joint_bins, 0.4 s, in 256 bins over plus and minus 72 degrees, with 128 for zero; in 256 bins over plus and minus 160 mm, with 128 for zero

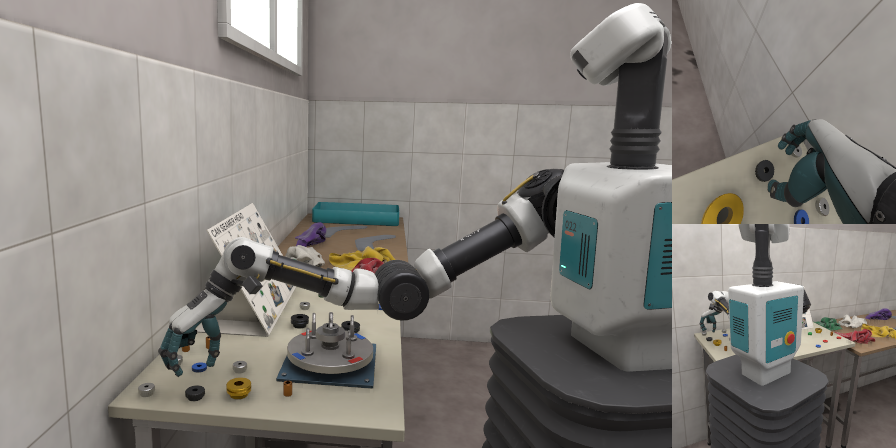R joints 55 3 55 17 -74 -24, 695 -221 920, 0 0 -100, 93 38 0, 46, tips 15 16 124, 24 78 125, 7 77 125, -10 41 66, -21 39 59. Torso joints 349. Base. Camera 570 702 1379, -15 -97 -20, -99 15 2

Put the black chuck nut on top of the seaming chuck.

125 128 124 128 135 127 124 128 128 128 128 128 128 128 128 128 128 128 128 128 128 128 128 128 128 128
